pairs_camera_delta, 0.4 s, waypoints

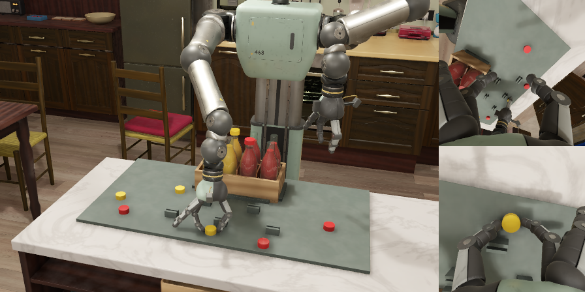R -27 239 1414, -5 98 20, -100 -5 -1, 33, tips 0 -27 145, 23 103 129, 0 23 147, -23 100 131. L 315 -11 1404, -2 91 41, 24 40 -88, 52, tips 0 36 145, 23 -102 129, 0 -34 147, -23 -102 129. Base. Camera 824, 1 -91 -41

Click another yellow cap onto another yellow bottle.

R: position x=+0 y=+1 z=+0 rotation rx=+0.0 ry=+0.0 rz=+0.1 grip=-20 thumb thumb_x=+0 thumb_y=+19 thumb_z=-7 index index_x=+0 index_y=-5 index_z=+4 middle middle_x=+0 middle_y=-28 middle_z=-13 ring ring_x=+0 ring_y=-1 ring_z=+0 | L: position x=+0 y=+0 z=+0 rotation rx=+0.0 ry=+0.0 rz=-0.1 grip=+1 thumb thumb_x=+0 thumb_y=+0 thumb_z=+1 index index_x=+0 index_y=+0 index_z=+1 middle middle_x=+0 middle_y=+0 middle_z=+0 ring ring_x=+0 ring_y=+0 ring_z=+0 | base forward=+0 left=+0 turn_left=+0.0
